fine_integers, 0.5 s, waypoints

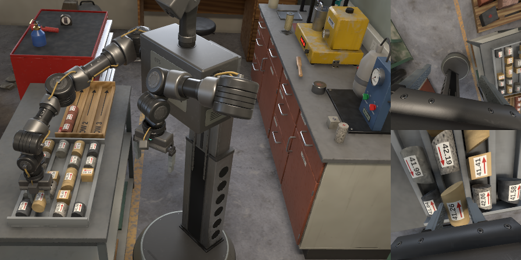R 635 -149 904, 0 0 -100, -77 63 0, 47. L 386 247 1241, 0 0 -100, 34 -94 0, 110. Base. Camera 978 1040 2128, -55 -57 -61, -75 66 5
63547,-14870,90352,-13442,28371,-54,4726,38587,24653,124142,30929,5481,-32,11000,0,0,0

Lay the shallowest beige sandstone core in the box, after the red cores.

56260,-23827,94852,-13445,28385,-10,2920,38485,24682,124170,30929,5483,-16,11000,-2,0,0
